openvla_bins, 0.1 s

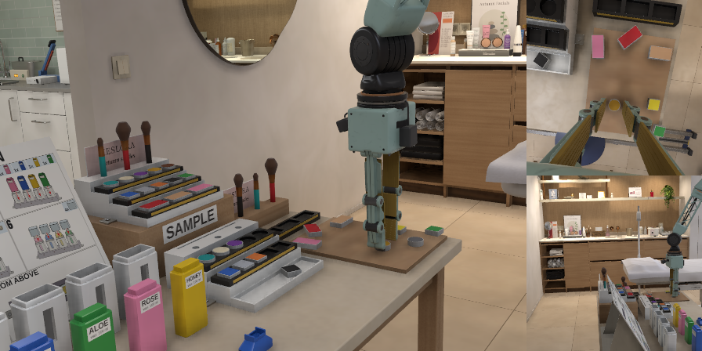R 226 105 1213, 5 97 25, 59 -23 78, 42. Camera 455, -5 -97 -25

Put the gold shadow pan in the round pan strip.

128 129 128 127 128 128 26
